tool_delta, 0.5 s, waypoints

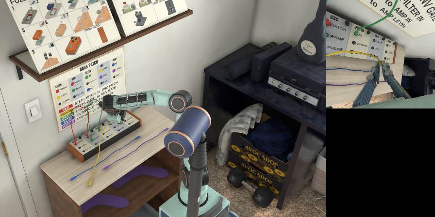R -207 1390 1647, 12 83 54, 22 -56 80, 9. Base. Camera 1532, 1 62 78, 100 -1 0

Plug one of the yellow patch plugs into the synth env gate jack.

R557524505515533556491 B500500500
